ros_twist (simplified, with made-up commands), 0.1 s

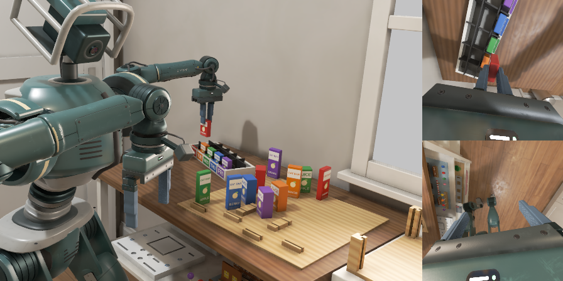R 364 -202 243, 0 0 -100, 0 -100 0, 110. L 87 711 177, 0 -1 -100, -53 -85 0, 18. Base. Camera 798 -959 647, -36 88 -29, 92 39 4

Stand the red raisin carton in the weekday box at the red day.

right_twist: {linear: {x: 0.000, y: 0.000, z: 0.000}, angular: {x: 0.00, y: 0.00, z: 0.00}}
right_gripper: {position: 0.110}
left_twist: {linear: {x: -0.139, y: 0.168, z: -0.047}, angular: {x: -0.04, y: -0.03, z: -0.62}}
left_gripper: {position: 0.016}
cmd_vel: {linear: {x: 0.000, y: 0.000}, angular: {z: 0.00}}
